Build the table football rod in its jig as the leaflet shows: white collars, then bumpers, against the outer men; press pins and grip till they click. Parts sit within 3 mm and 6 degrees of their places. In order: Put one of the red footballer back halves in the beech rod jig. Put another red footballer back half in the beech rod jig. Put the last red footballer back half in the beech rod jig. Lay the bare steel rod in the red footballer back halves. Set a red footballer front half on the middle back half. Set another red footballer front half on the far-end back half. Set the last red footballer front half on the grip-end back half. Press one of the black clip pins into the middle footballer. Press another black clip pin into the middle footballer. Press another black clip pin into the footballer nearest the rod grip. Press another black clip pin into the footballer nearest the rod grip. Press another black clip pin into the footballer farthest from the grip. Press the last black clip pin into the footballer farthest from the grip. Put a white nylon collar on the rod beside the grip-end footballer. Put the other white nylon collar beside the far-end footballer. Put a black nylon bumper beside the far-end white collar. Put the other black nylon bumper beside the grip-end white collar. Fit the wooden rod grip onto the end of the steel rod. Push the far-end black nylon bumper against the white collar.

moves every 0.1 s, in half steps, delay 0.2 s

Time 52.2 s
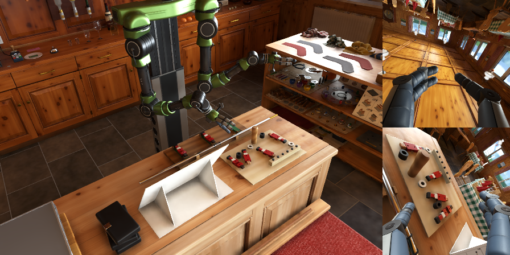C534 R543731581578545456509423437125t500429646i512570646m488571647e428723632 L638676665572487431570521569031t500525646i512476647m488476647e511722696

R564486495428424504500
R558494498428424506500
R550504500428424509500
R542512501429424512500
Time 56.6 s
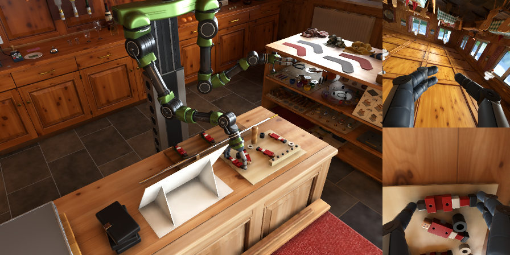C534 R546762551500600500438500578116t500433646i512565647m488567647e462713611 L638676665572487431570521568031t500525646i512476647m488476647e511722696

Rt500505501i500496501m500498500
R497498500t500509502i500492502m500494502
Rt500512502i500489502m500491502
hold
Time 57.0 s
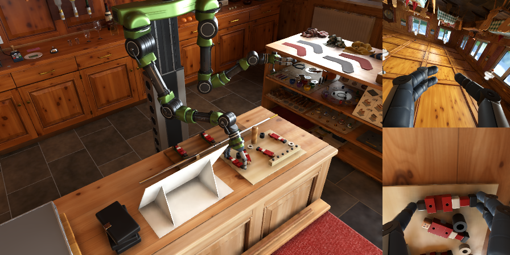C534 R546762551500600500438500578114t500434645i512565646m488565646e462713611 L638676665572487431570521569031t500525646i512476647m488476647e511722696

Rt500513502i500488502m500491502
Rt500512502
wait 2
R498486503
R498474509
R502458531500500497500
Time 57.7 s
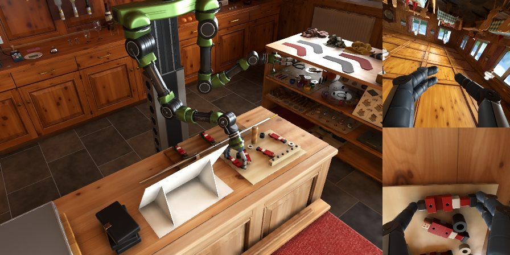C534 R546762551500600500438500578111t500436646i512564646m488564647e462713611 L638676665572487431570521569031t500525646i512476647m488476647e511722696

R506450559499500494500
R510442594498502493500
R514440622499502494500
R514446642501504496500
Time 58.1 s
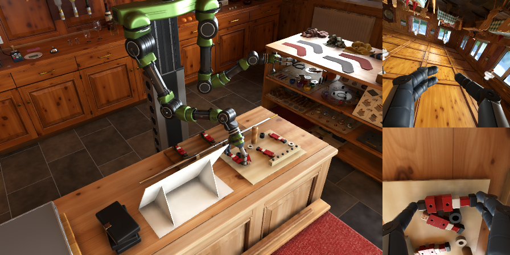C534 R547757555501600500438501578111t500436646i512564646m488564647e462714613 L638676665572487431570521569031t500525646i512476647m488476647e511722696

R517454652
R516464656502504497500
R517472659
R514480660504504501500
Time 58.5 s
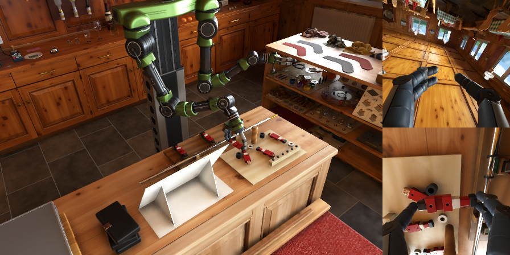C534 R550748576504600499439503579111t500436646i512564646m488564647e459716620 L638676665572487431570521569031t500525646i512476647m488476647e511722696

R514486660
R513494654503504502500
R513502644502504504500
R510508624501504506500
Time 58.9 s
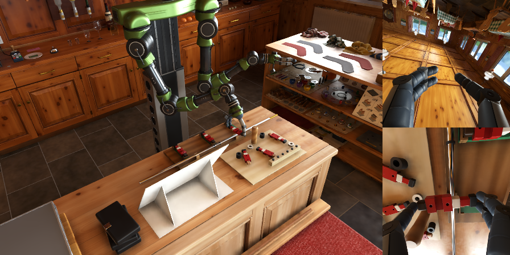C534 R552745601504600500441502581111t500436646i512564646m488564647e459717628 L638676665572487431570521569031t500525646i512476647m488476647e511722696

R507512605500502507500
R502514574
R501514546
R499512524
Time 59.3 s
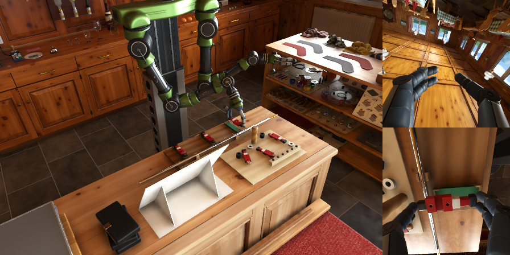C534 R555746623502600500443501582111t500436646i512564646m488564647e461716634 L638676665572487431570521569031t500525646i512476647m488476647e511722696

R499508514
hold
hold
hold
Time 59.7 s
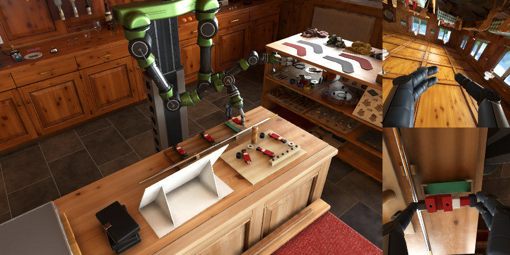C534 R555748629500600500443500582111t500436646i512564646m488564647e462716636 L638676665572487431570521568031t500525646i512476647m488476647e511722696

R497500500500502500500
hold
hold
hold
R485504494501500498500
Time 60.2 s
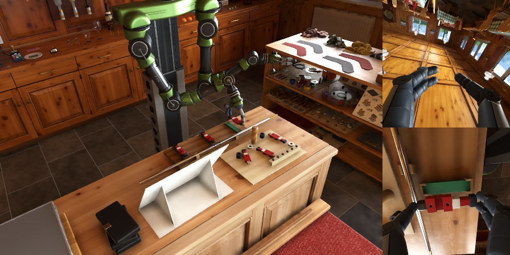C534 R555748629500600500443500582111t500436646i512564646m488564647e462716636 L638676665572487431570521568031t500525646i512476647m488476647e511722696

R474512488502502497500
R469520485
R472524487
R482528491501502498500
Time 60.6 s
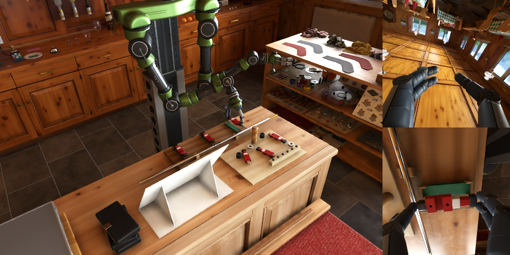C534 R553749628501600501444500583111t500436646i512564646m488564647e460717635 L638676665572487431570521568031t500525646i512476647m488476647e511722696

R490526497t500512502m500492501
R496524499
R497520500
R497514500
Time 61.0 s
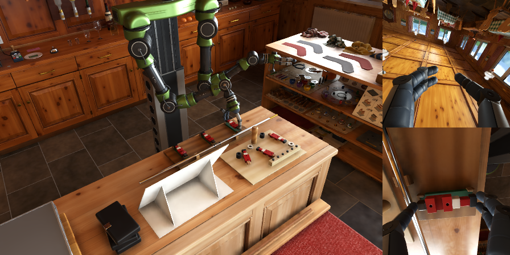C534 R551754627502600502444500583111t500436646i512564646m488564647e456718635 L638676665572487431570521568031t500525646i512476647m488476647e511722696

R497510500t500509502i500491502m500494501
R497506500t500503501i500497501m500498501
Rt500499500i500501500m500501500
Rt500498500i500502500m500502500
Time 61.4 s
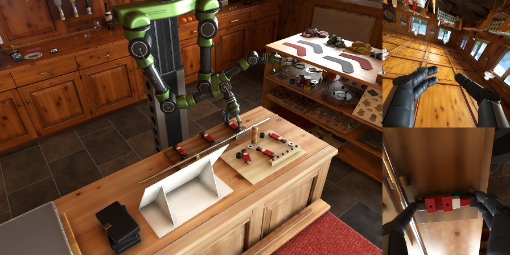C534 R551756627502600502444500583112t500436646i512564646m488565647e455718634 L638676665572487431570521568031t500525646i512476647m488476647e511722696

Rt500497500i500503500m500503500
Rt500497500i500504500m500504500
Rt500497500
Rm500500501
R497498500t500498500m500499500
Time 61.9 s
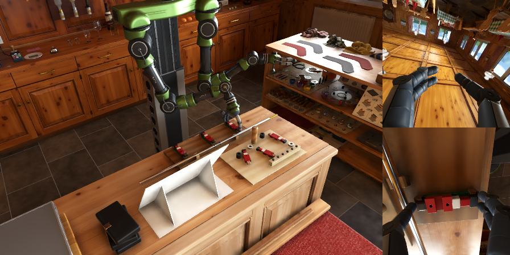C534 R551757627502600502444500583120t500432645i512569646m488569646e455718634 L638676665572487431570521568031t500525646i512476647m488476647e511722696

R497490500
R497482500
R497472500
R497468500
R497470500i500499500
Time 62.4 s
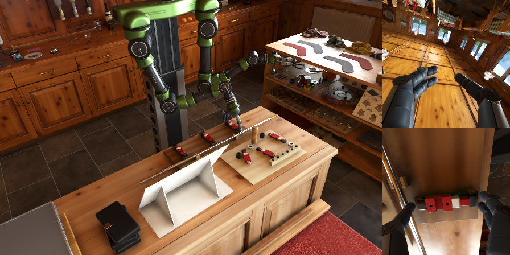C534 R550756627502600502444500583122t500430646i512570646m488569647e455718634 L638676665572487431570521568031t500525646i512476647m488476647e511722696

R497478500
hold
hold
hold
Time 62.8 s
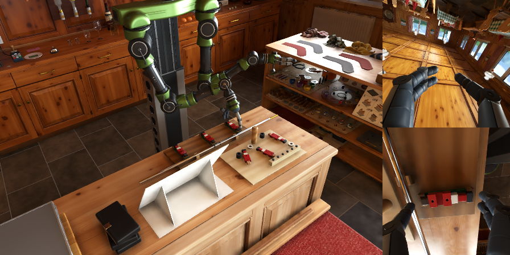C534 R550751627502600502445500583122t500430645i512569646m488569647e456718635 L638676665572487431570521568031t500525646i512476647m488476647e511722696

hold
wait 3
R495492496 L491492496504502501500
R490488490t500504500i500495500m500496500 L481488489508502503500
R479484475500498500500t500512500i500487500m500488500 L462500474518506506500
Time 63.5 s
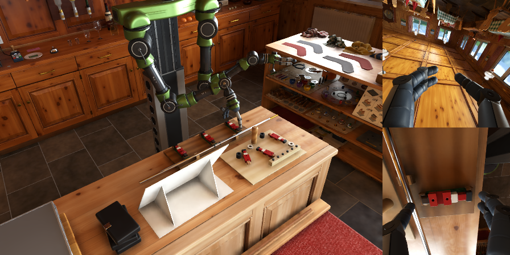C534 R550751627502600502444500583122t500430645i512569646m488569647e457718635 L638676665572487431570521568031t500525646i512476647m488476647e511722696

R465486459t500512500i500487500m500488500 L439520458530512510500
R451486442503496500500t500511500i500488500m500489500 L423548436545520513500
R439488428t500511500i500487500m500488500 L415570417555526516500
R432488417502494501500t500511500i500487500m500488500 L413586406560534517500
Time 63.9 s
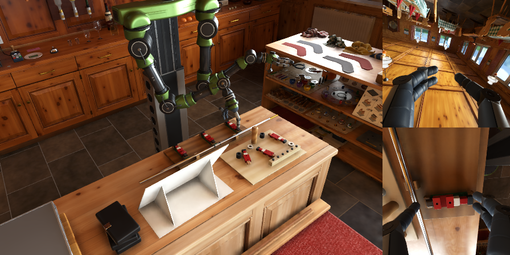C534 R547749622502600502444500583099t500441646i512556646m488557647e455719634 L632678660569498428572517568031t500525646i512476647m488476647e509722697

R429490415t500511500i500488500m500488500 L414594401561538515500
R430490413t500511500i500488500m500488500 L410596403562542514500
R429490415499498502500t500511500i500488500m500488500 L403592406562546511500
R429492415t500512500i500488500m500488500 L392588410561550508500
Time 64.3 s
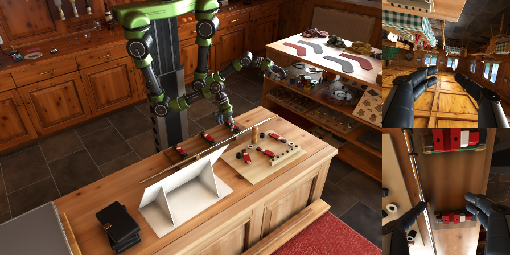C534 R537747609501600503442498581072t500454646i512542646m488544647e447721631 L619692645554528421582503557031t500525646i512476647m488476647e504721700

R427492416t500512500i500488500m500488500 L383582416561554505500
R429494415t500512500i500495500m500489500 L374578422559558501500
R427498416497500500500t500506500i500495500m500495500 L368572427558562498500
R429500415t500501500i500499500m500499500 L363566433559566494500
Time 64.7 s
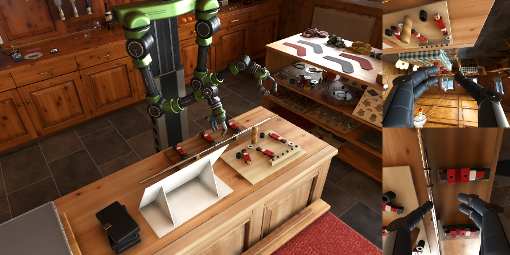C534 R526746595501600503441498581043t500468646i512528647m488529647e439722630 L601707630531557424594491532031t500525646i512476647m488476647e503721704

R429502418496502502500t500504498i500495499m500497499 L360564436559568491500
R432502420496504502500t500503500i500498500m500498500 L364568434558572488500
R436504425t500505499i500498499m500497499 L372578428557574487500
R443508436497504500500t500507498i500496499m500495499 L378584420558576486500
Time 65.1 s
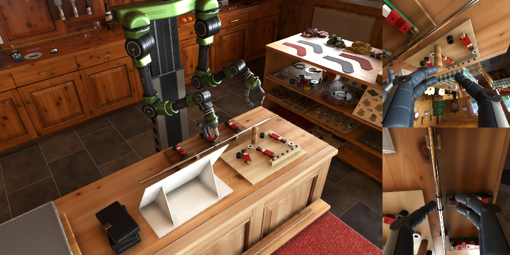C534 R515746581500600502441498581034t500474645i512524646m488525646e433722630 L579719619509580440598483492031t500525646i512476647m488476647e506721708

R454512448t500499500i500500501m500500501 L382588418558576486500
R468516466497502500500i500501501m500501501 L389586421556574484500
R481516481 L396582428552568484500
R492512494m500501500 L409574438545558486500
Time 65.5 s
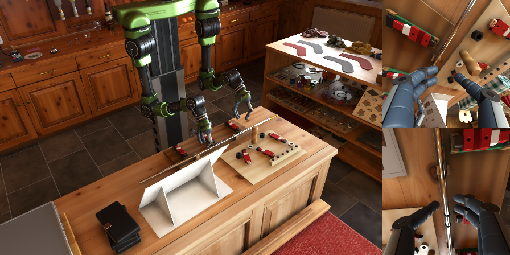C534 R506747571500600501443499582028t500478644i512523646m488522646e430723631 L559733607496595469584486448031t500525646i512476647m488476647e514722705

R497508498 L425564450537548487500
R499504502 L448550466526534492500
R499502502 L469538482515520496500
L484526491
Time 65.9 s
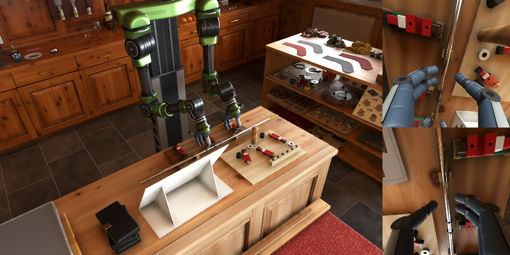C534 R505750569500600500443500582032t500475645i512524647m488524647e429723632 L545746598499600495562497422031t500525646i512476647m488476647e519723694

L492516497503504500500
L496508499
hold
hold
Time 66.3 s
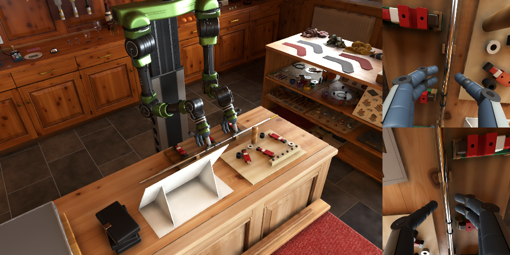C534 R505750569500600500443500582032t500475645i512524647m488524647e429723632 L543750596500600500557500418031t500525646i512476647m488476647e519722691

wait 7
R500500503
hold
hold
hold
hold
hold
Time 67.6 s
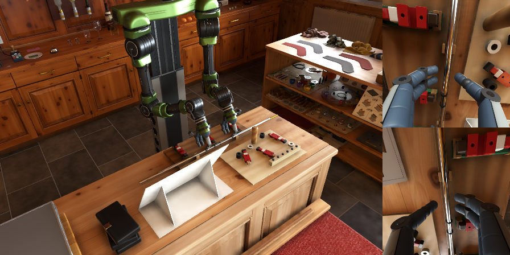C534 R505750569500600500443500582032t500475645i512524647m488524647e429723632 L543750596500600500557500418031t500525646i512476647m488476647e519722691

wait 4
L500498500
hold
hold
hold
R499510502 L500512500
R498522503 L500524500500502500500
R496530502 L500532500
R496530502 L499530502
R499526502 L499528502
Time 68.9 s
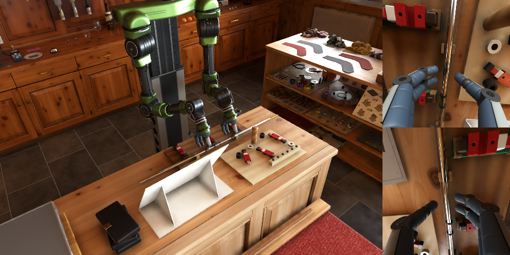C534 R505751569500600500443500582032t500475645i512524647m488524647e429723632 L543752596500600500557500418031t500525646i512476647m488476647e519722691

R499522502 L499522502
R499516502 L499516502
R499510502t500503500i500496500m500495500 L499510502t500495500i500504500m500504500
Rt500504500i500495500 Li500505500m500505500
